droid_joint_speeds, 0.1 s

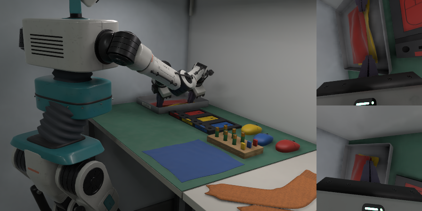R joints 58 13 -34 45 56 -59 39, 737 -134 25, 49 42 -76, -34 -72 -61, 2. L joints 80 -17 -104 53 56 -89 47, 561 -49 25, 46 35 -82, -37 -76 -54, 2. Torso joints 340. Base. Camera -768 -914 474, 80 53 -27, 55 -83 2

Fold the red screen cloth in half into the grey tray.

[0.02, 0.04, -0.04, 0.05, -0.05, -0.09, 0.04, 1.00, 0.00, 0.05, 0.07, 0.10, 0.03, 0.06, 0.00, 0.96, 0.000, 0.000, 0.000, 0.00]
